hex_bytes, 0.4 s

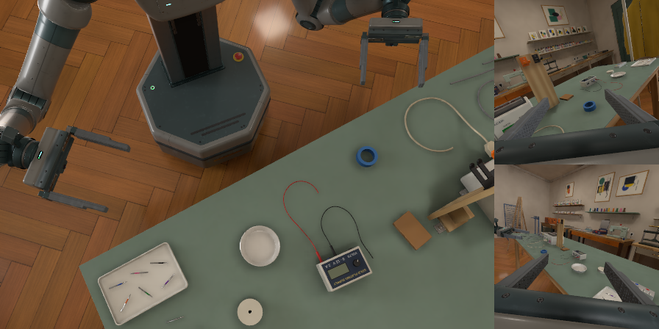R -286 839 244, 96 7 -25, -26 2 -97, 128. L 365 909 519, -13 7 -99, -98 17 14, 128. Camera 1043, 0 95 31, 100 0 0

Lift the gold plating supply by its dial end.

7C88028048008008000007D1807804800800800000
